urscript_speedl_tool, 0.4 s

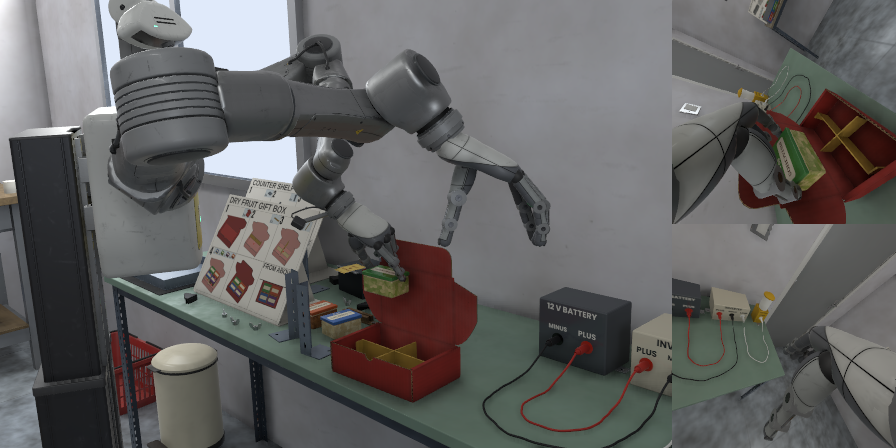R 199 232 937, 0 100 0, 100 0 -9, 104, tips 9 -10 133, 25 112 135, 7 113 135, -11 113 131. L 78 409 1386, 33 89 31, -68 0 73, 53, tips 11 -4 134, 17 -97 136, 7 -48 68, -11 -46 60. Base. Camera 613, -1 22 98, 100 5 0

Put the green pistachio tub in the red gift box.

speedl(in_tool([0.000, 0.000, 0.000, 0.00, 0.00, 0.00]), a=5) # right
rq_move(0) # right
set_thumb([0.000, 0.000, 0.000]) # right
set_index([0.000, 0.000, 0.000]) # right
set_middle([0.000, 0.000, 0.000]) # right
set_ring([0.000, 0.000, 0.000]) # right
speedl(in_tool([0.068, -0.001, 0.124, 0.00, 0.00, 0.00]), a=5) # left
rq_move(163) # left
set_thumb([0.000, 0.000, 0.000]) # left
set_index([0.000, 0.000, 0.000]) # left
set_middle([0.000, 0.000, 0.000]) # left
set_ring([0.000, 0.000, 0.000]) # left
set_base([0.000, 0.000, 0.000])
